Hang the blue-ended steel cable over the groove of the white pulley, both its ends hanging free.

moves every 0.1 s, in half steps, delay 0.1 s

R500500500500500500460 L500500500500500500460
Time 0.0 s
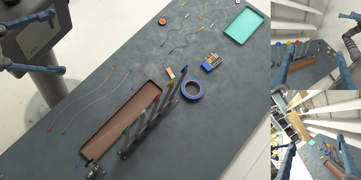C568 R466649340594518527523521405124e408701269 L488676418512526404403484484124e490721536

R502508499498500501460 L506506498502502499460
R503522497497498503460 L512516493506504498460
R505548491494494507500 L528538484512508497500
R509578484491490510460 L546562475519514494500
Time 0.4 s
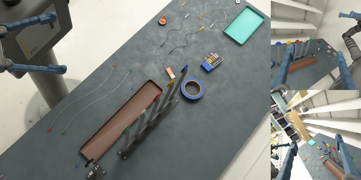C568 R466651340594519528524520405103e408702268 L490678417511528405402485485117e490721536

R513606478488488513460 L562586467527520491460
R514626475487486516460e477608490 L572600460532524489460
R516636474485484517460 L578610458537524490460
R516640474483482517460 L580614457537524490480
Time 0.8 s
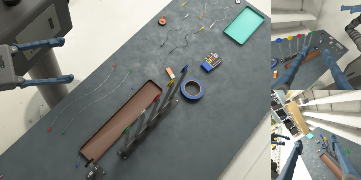C568 R468668336590528532529516406079e405715266 L500691412501542409401491495037e492719535

R515642473484482519460 L576618459537524490500
R515642473484484519483e445600507 L571622457536524488500
R515642473484484519500e442592510 L565624457534522488500
R513642473481484518500e441582513 L558628455530520490500
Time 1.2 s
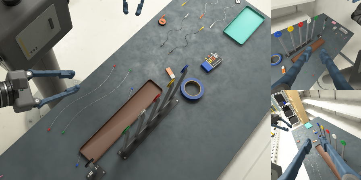C568 R471692332584540538537511408027e397734266 L512711405491559420400496508024e503714530

R511642474481484518500e435572515 L546632458527516491500
R509642475482484520500e436562517 L537634457525514492500
R507644475484484519500 L524636458520512492500
R506644478484484519500 L515638457519510493500
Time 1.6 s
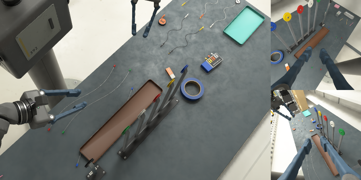C568 R473719327574553541546505411027e384750270 L521735397486572432402499519024e516713520

R503644480483484517500 L504640457515508494500
R501644480481484518500 L496640458513508495500
R499644481481484518500e452524515 L493638460509506496500
R495644483482484520500e460520514 L489638461509506496500
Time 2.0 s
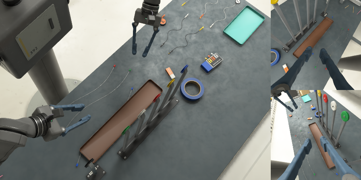C568 R474740324565563543553502415027e376755272 L521756390484577438403499524024e521716514

R494644485482484520500e467518513 L488638460509506496500e538530450
R492644486482484520500e472514511 L488638460509506496500
R492644486481484518500e478514511 L488638460507504497500
R492644486483484517500 L491638461507504497500
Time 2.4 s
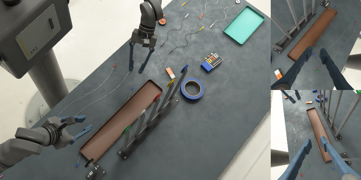C568 R473764321554573542561500421027e370758274 L519779384483580443404499528024e528721506

R492644486483484517500 L489634461507504497500
R492644486481484518500 L491626462507504495500
R490638487481484518500 L492604469507504495500
R491630488483484517500 L494578479
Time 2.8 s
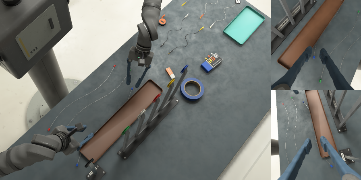C568 R472788319542582539568500427027e367761276 L518801377483583447405499530024e534730495

R494608490486488514500 L497546486
R494580491489490511500 L500524494502500499500
R496548495e507514508
R499524496
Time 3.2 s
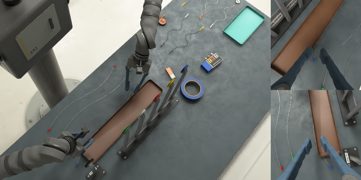C568 R471805318533588535574500432027e369763277 L517809375483584448405500531024e535735490

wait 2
R500500500
hold
L500502500500500500488
R498508501 L498510501
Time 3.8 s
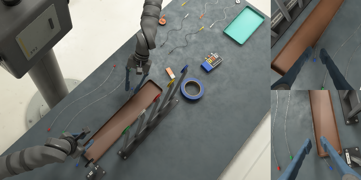C568 R471807317532588535574500433027e370764278 L517809375483584448405500531024e536735489

R498520501 L494520502
R499530503 L494530500
R499536503 L494534500499498498500
R499536503 L496536500
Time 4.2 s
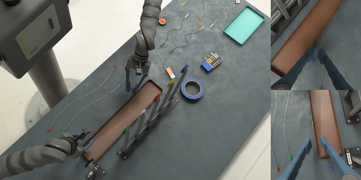C568 R471809317532588535574500433027e369765278 L517812375483584449405500531012e535736489

R498536501 L496532500
R498530501 L499528498
R500526500 L502524499
hold
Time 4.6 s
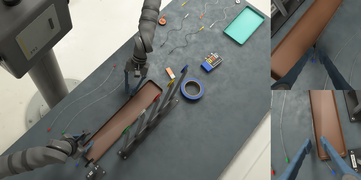C568 R470815318532588535574500433027e368767280 L516817375484584448405500530012e535739488

hold
L500506500500500500500
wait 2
R500500500501500502473 L500504500500500500494
L500502500500500500494
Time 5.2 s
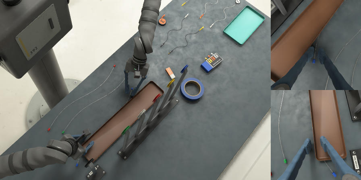C568 R470817318532588535574500433027e368768280 L516818375484584448405500530012e535739488

L500502500500500500494
hold
L500500500500500500495
hold
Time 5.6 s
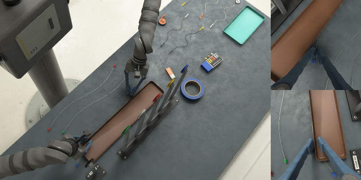C568 R470817318531588535574501433002e368768280 L516819375484584448405500530002e535740488

hold
hold
hold
hold
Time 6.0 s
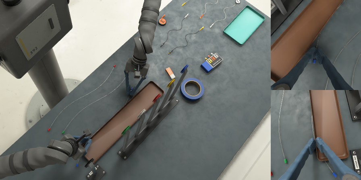C568 R470817318531588535574501433002e368768280 L516819375484584448405500530000e535740488

hold
R500494500498500501500 L505492502500502500500
R500486500496500501500 L509484505500506500500
R500478500495500504500 L517472510500512500500
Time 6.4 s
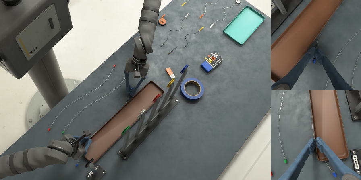C568 R470817318531588535574501433002e368768280 L516818375483584448405500531000e535739488

R501472502493500505500 L520466518500520500500
R501468502493500505500 L521470530500532500500
R501468502493498505500 L518480540500540500500
R503470501495498504500 L515490548501546502500
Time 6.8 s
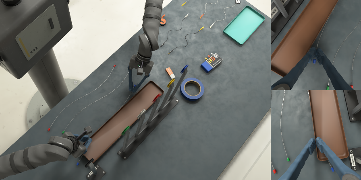C568 R471813318529590531574500432002e371766278 L519814378479584450408501540000e535736491

R503476501497498503500 L514496551501548502500
R501484502 L512498551499550503500
L514498551498550501500
L522498549500550500500
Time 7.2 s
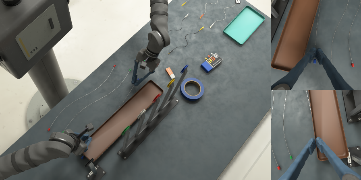C568 R471809318527592529574500433002e374764277 L522812386466584458422500563000e534733493

R500498500 L533498545500548500500e510486483
L558498531500540500500
L579498514500532500500
L592500498
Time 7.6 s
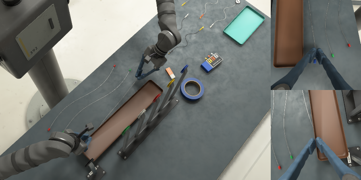C568 R471808318526592529574500433002e374763277 L528812394455584469444501583000e537731489

L592502487
L579508488
L562516494
L544522502
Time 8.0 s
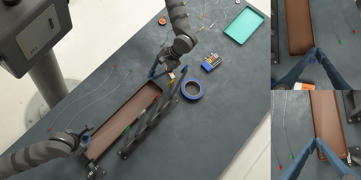C568 R471808318526592529574500433002e374763277 L542812393453583471449500586000e539731483

L528522506
L515514505
hold
L503502501
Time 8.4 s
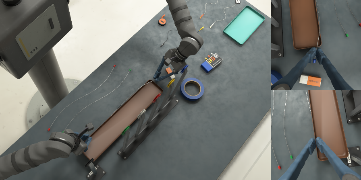C568 R471808318526592529574500433002e374763277 L547816393453584472449500586000e540733480

hold
R500500500500500500500
hold
hold
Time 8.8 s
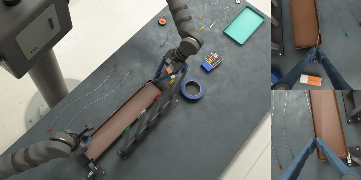C568 R471808318527592529574500433002e374763277 L548816393453584472449500586000e540733480

hold
hold
hold
hold
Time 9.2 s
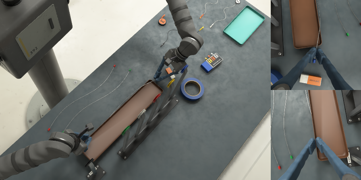C568 R471809318527592529574500433002e374763277 L548816393453584472449500586000e540733480

hold
hold
hold
hold
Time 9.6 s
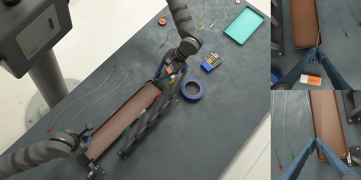C568 R471809318527592529574500433002e374763277 L548816393453584472449500586000e540733480

hold
hold
hold
hold
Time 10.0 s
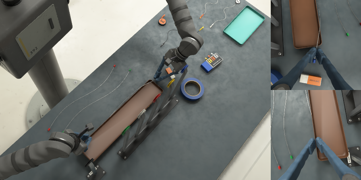C568 R471809318527592529574500433002e374763277 L548816393453584472449500586000e540733480

hold
hold
hold
hold
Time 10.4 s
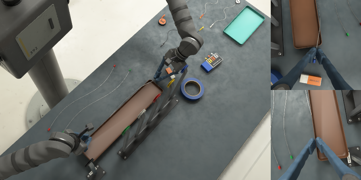C568 R471809318527592529574500433002e374763277 L548816393453584472449500586000e540733480

L500500500500500500517
hold
hold
hold
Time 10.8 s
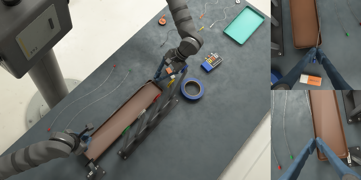C568 R471809318527592529574500433002e374763277 L548816393453584472449500586001e540733480

hold
hold
hold
hold
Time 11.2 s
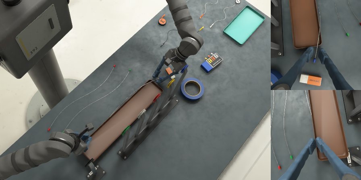C568 R471809318527592529574500433002e374763277 L548816393453584472449500586017e540733480

hold
hold
hold
hold
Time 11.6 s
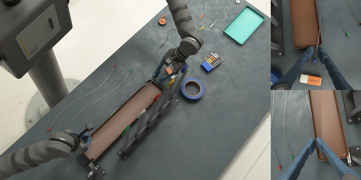C568 R471809318527592529574500433002e374763277 L548816393453584472449500586017e540733480

hold
L498502501496500510500
L497502499488502520500
L496504500482502531500
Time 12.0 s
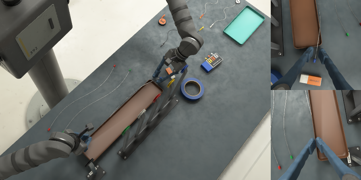C568 R471809318527592529574500433002e374763277 L548816393451582471449500586017e540734480

L495504498480500536500
L495504498478500537500
L497504499481500533500
L497502499486500523500
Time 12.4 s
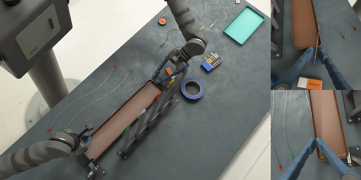C568 R471809318527592529574500433002e374763277 L547817393438569464449500586017e540738477

hold
hold
hold
hold
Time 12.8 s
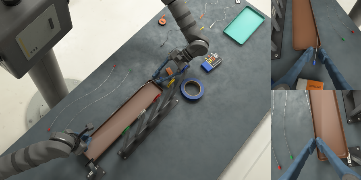C568 R471809318527592529574500433002e374763277 L547817393431560459449500586017e539741474

L500502500500500500483
L500504500
hold
hold
hold
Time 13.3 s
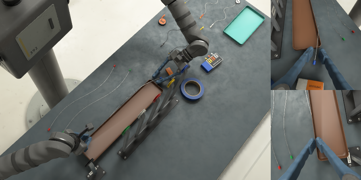C568 R471809318527592529574500433002e374763277 L547817393431560459449500586013e539742474

hold
hold
hold
L500492500
L500482500
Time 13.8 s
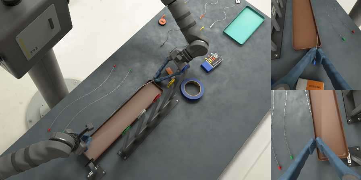C568 R471809318527592529574500433002e374763277 L547817393431560459449500586000e539742474

L499468498
L497458497501498497500
L488446496505496496500
L480434493506494493500
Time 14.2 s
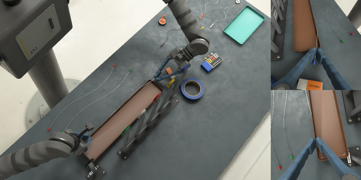C568 R471809318526592529574500433002e374763277 L546813393432561459449500586000e540740476

L470420490507492491500
L463408489508492488500e493446552
L458400487510490487500e492442551
L456398487510490487500
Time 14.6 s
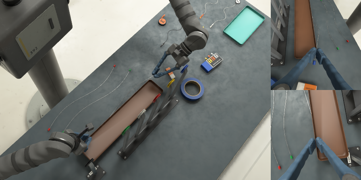C568 R471809318526592529574500433002e374763277 L542801391437566459445499584000e539733484

L454396486510490487500
L454396488510490487500
L454396486511490489500
L454396488511490489500
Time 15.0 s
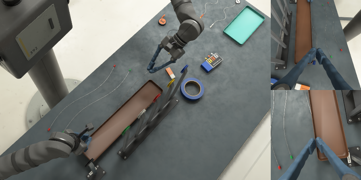C568 R471809318526592529574500433002e374763277 L535784389445573460440499580000e537724491

L455396486511490489500
L456398487509490490500
L455396486509492490500
L454396488509492490500
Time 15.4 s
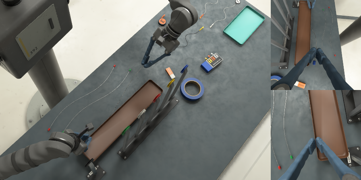C568 R471809318526592529574500433002e374763277 L527766387453579461435498576000e536718492

L454396486509492490500
L454396486509492490500e508450477
L454396486507492491500e508446471
L456396487507492491500e508442467
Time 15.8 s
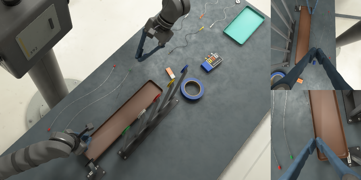C568 R471809318526592529574500433002e374763277 L520749384460584463431499573000e537711490

L454398488507492491500
L456400487510492492500
L459410489508494493500
L466422490506496493500
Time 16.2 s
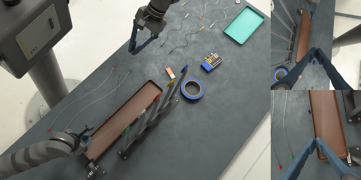C568 R471809318526592529574500433002e374763277 L512732382466588466428500569000e539701484

L475442493504496494500
L483460494
hold
hold
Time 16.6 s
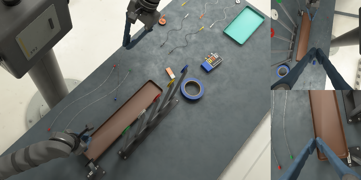C568 R471809318526592529574500433002e374763277 L508721381471590468426500567000e539694478

hold
L500498500
hold
hold
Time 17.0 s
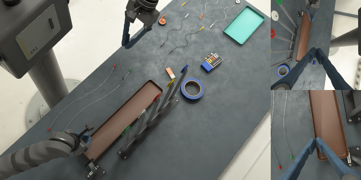C568 R471809318526592529574500433002e374763277 L507720381471590468426500567000e539694478

hold
hold
hold
hold
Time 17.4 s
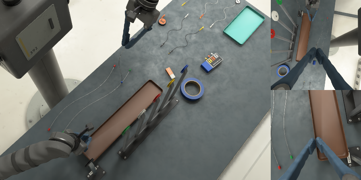C568 R471809318526592529574500433002e374763277 L507720381471590467426500567000e539693478

hold
hold
hold
hold
